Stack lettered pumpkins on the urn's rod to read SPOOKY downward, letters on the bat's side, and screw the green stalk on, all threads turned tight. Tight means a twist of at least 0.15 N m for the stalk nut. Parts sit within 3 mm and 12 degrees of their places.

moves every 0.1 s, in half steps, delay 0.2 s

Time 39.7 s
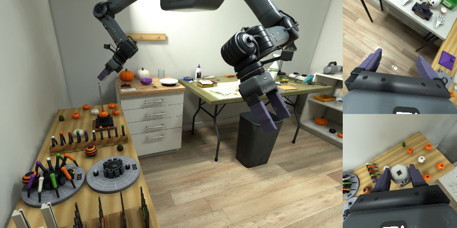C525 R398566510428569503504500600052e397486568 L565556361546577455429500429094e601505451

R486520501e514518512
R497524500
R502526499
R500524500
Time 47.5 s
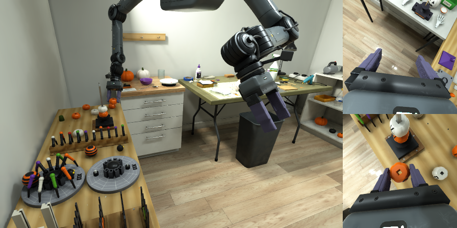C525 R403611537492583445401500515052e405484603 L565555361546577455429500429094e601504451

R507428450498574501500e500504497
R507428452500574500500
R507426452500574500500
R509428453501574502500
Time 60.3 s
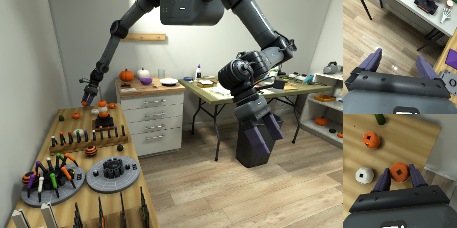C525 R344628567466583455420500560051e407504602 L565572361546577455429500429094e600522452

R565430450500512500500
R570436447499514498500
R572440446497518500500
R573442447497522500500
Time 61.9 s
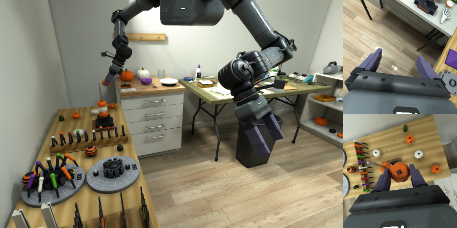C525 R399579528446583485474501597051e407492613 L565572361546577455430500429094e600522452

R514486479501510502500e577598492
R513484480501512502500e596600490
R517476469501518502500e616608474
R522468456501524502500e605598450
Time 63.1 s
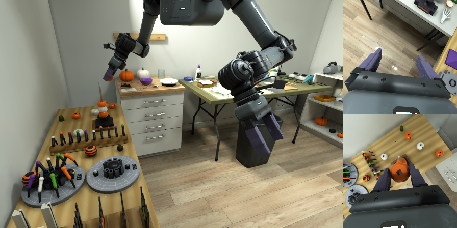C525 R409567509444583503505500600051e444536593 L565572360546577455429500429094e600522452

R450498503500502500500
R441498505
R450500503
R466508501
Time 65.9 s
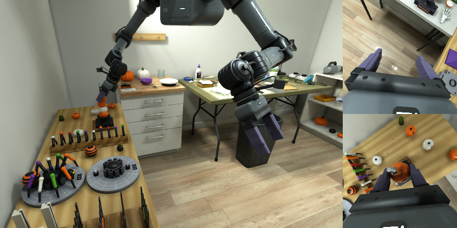C525 R395598510444583503506500600061e416521590 L565572360546577455429500429094e600522452

hold
hold
R522488499
R545476496
R558474494502498499500
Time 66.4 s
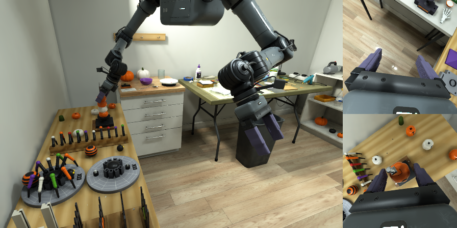C525 R395597510444583503506500600073e417522590 L565572361546577455430500429094e600522452

R556474488500496500500
R549478475500488500500
R538486461500476497500
R521496439500460497500
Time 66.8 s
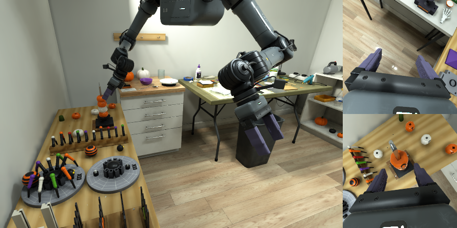C525 R406592508444583502504500600073e422525591 L565572361546577455430500429094e600522452

R504504419500448497500
R486510405501438494500
R477516404502432493500
R467516414502434496500e432428444
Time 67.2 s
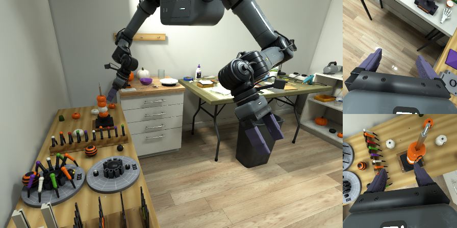C525 R411591493448584484470500595073e410518578 L565572361546577455429500429094e600522451

R463518425502440496500
R459522446502444496500
R451524465502446496500
R436532491502444496500
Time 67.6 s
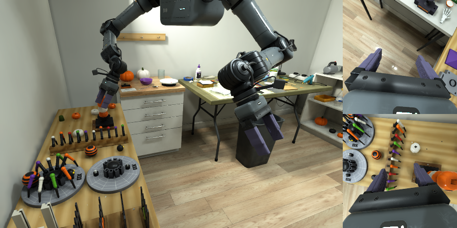C525 R404595475463586464430500571073e398506568 L565572361546577455430500429094e600522452

R424540510502440496500
R419542526503440498500
R421542535503444498500
R426540538502448499500
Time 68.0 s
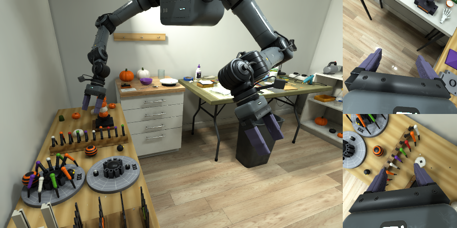C525 R390603474484588455406500534073e394499569 L565572361546577455429500429094e600522452

R432540539503454500500
R444532535503464500500
R461522525502474499500
R481510515502486499500
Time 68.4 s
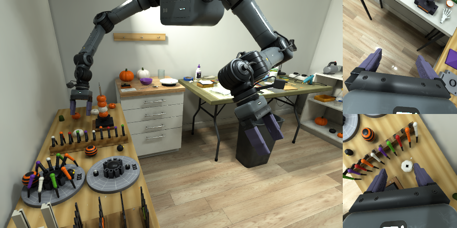C525 R373612482501589454400500498073e394498564 L565572361546577455429500429094e600522452

hold
R500502500
hold
R500500500
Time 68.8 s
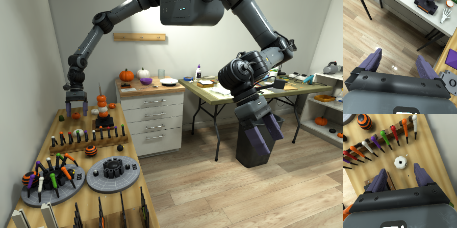C525 R370614485506589455401501488073e394498562 L565572361546577455429500429094e600522452

R500500500 L500502500
R500510500e500508500 L500510500e503508500
R500526500e500524500 L500526500e501524502
R500540500e500538500 L500538500e500538500
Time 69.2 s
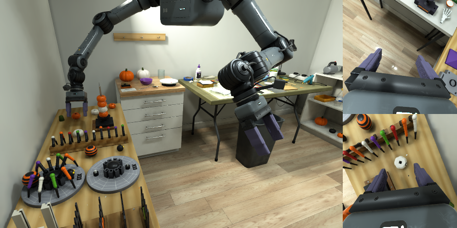C525 R370615485506589455401501489073e394499562 L565573360546577455429500429094e601522452

R500542500e498542501 L500540500e500542500
R500534500e500534503 L500534500e500538503
R500516500 L500518500e500520503
Le500504500
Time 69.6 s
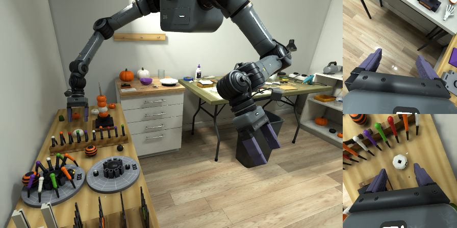C525 R370623485506589455401501489073e394508562 L565582361546577455429500429094e601531452

hold
hold
hold
R502522489
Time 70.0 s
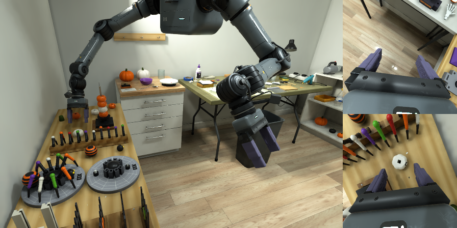C525 R370624485506589455401501489073e394508562 L565582360546577455429500429094e601532451

R503544478
R507548472498500501500
R503544478
R499538483
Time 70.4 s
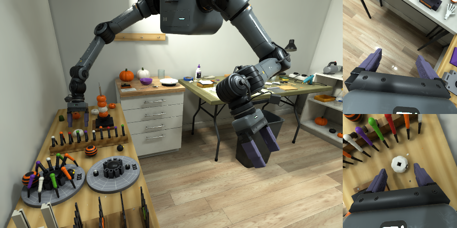C525 R370631481506589455401500489073e398514555 L565582360546576455430500429094e601531451

R502528483500500500474
R503518490
hold
R498502501
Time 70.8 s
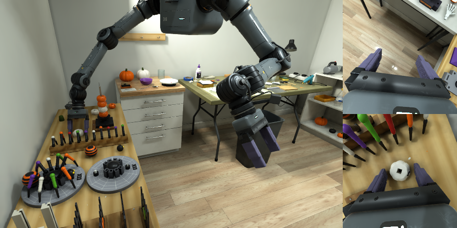C525 R371637477506589455401500489073e404519547 L565582360546577455430500429094e601531451

hold
hold
hold
hold
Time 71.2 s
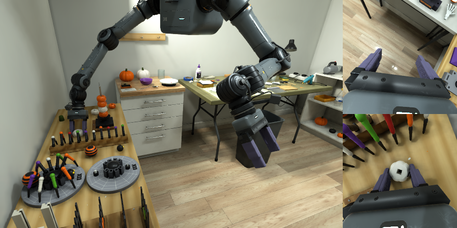C525 R371638478505589455401500489051e404520547 L565582360546577455429500429094e601531451

R500500500500500500495
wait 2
R500474500
R502448499500504500500
R500432500501518502500
R508426497500534500500
R512426493499550498500
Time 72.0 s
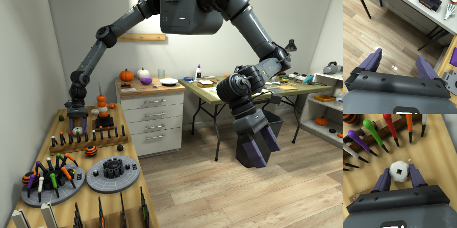C525 R371630478503589455400500492051e397513555 L565582360546577455429500429094e601532451

R512428493500562500500
R518434497500568500500
R520438500500570500500
R525442506500570500500
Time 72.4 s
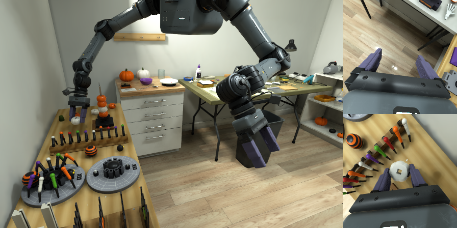C525 R373614477485589457405499532051e394507568 L565582361546577455429500429094e601532452

R528444511500570500500
R533446517502570499500
R537446522502568499500
R538448527503566500500
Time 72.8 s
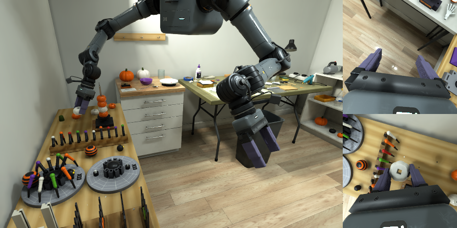C525 R379601479465589470435500576051e394509569 L565582361546577455430500429094e601532451

R539454528503562500500e516528445
R537462519500550500500e497486430
R526472515500538500500e471428419
R516478518504532499500e464398417
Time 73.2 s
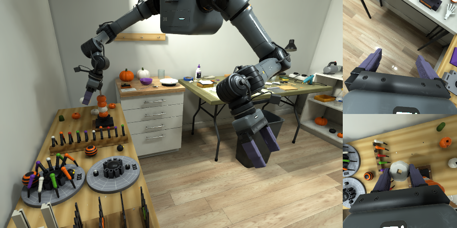C525 R388590484456589489477501597051e396511560 L565582360546577455429500429094e601531451

R513480520504530499500e476400423 L500500500
R517480519503528498500e489414433
R527472525503538498500e499408426
R537458535502556499500e511388412
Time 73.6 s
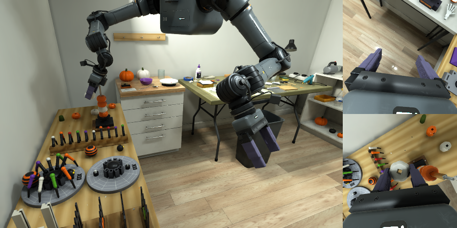C525 R391585487454589498498501600051e391495547 L565582360546577455429500429094e601531451

R541448541503566500500e520388417
R545446546504570499500e524406436 Le500500500
R543452540503562498500e519428463
R534462532502548499500e514448479
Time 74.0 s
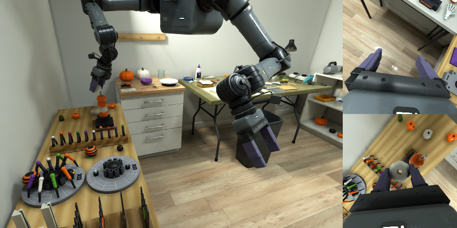C525 R400575495458589518541501591051e394469528 L565582360546577455429500429094e601531451

R523476520503532500500e511468484
R510490507e507486490
R503498500502504499500
hold
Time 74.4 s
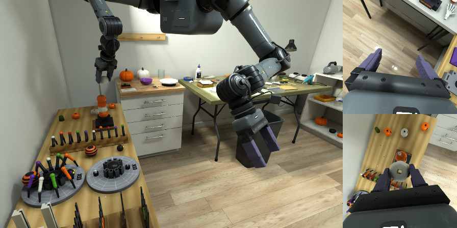C525 R406568501465589530566500575051e396461525 L565582361546577455429500429094e601531451

hold
R482500516e495478514
R463500533e494458522
R456498541500502500500e490464530
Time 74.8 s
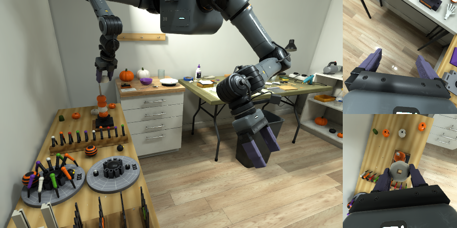C525 R406567501466589531568500574051e396461524 L565582360546577455429500429094e601531451

R461498535
R475508524
R487518512
R495526504
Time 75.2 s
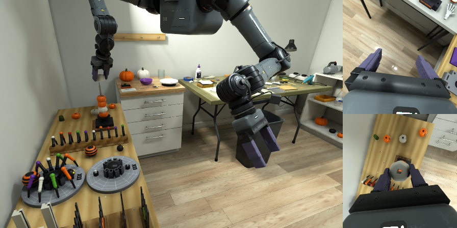C525 R397567509467589531568500573051e394455532 L565582360546577455429500429094e601531451

R498526501
R500524500
R502522499
R502522499
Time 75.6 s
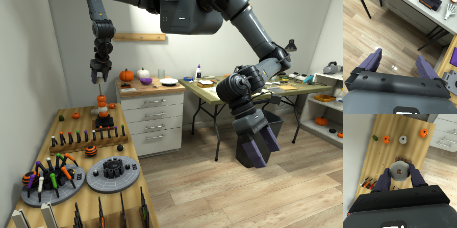C525 R396573510467589532568500573051e393459531 L565582360546577455430500429094e601531451

R500520500
R500512500
R503506500499500498500
hold
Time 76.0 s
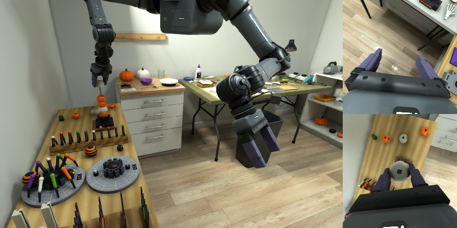C525 R396577510466589532568500573051e394462530 L565582360546577455429500429094e601531451

hold
R501524502
R501546502
R501548502
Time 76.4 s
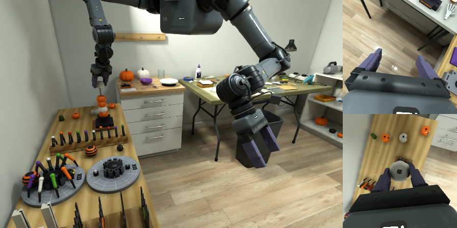C525 R396578510467589531568500573051e393464530 L565582360546577455429500429094e601531451

R500540500e504526489
R500532500e504518489
R500524500500500500523
R500512500
